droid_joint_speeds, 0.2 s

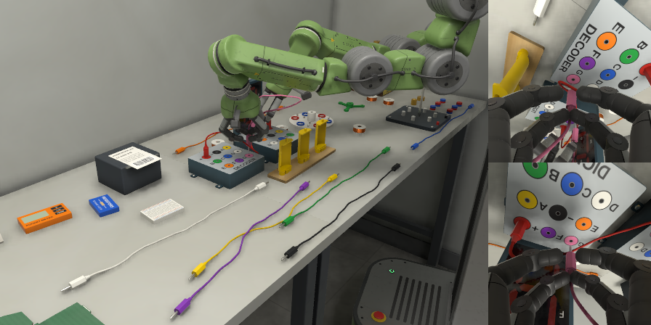R joints -47 13 55 41 131 103 90, 543 197 105, 46 8 -88, -23 97 -3, 12, tips 18 -14 131, 18 14 130, -18 7 144, -18 -7 144. L joints 32 7 71 26 140 153 -73, 511 355 107, 3 -43 -90, 97 23 -8, 12, tips 18 14 131, 18 -14 130, -18 -7 144, -18 7 144. Torso joints 676. Base. Camera 52 1346 560, 39 -81 -43, -90 -43 0

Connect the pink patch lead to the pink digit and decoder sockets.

[0.00, -0.01, 0.01, 0.01, 0.00, 0.00, 0.00, 0.91, 0.000, 0.000, 0.000, 0.000, 0.000, 0.000, 0.000, 0.000, 0.000, 0.000, 0.000, 0.000, 0.00, 0.01, 0.33, -0.24, -0.20, 0.25, -0.17, 0.91, 0.000, 0.000, 0.000, 0.000, 0.000, 0.000, 0.000, 0.000, 0.000, 0.000, 0.000, 0.000, 0.000, 0.000, 0.000, 0.00]
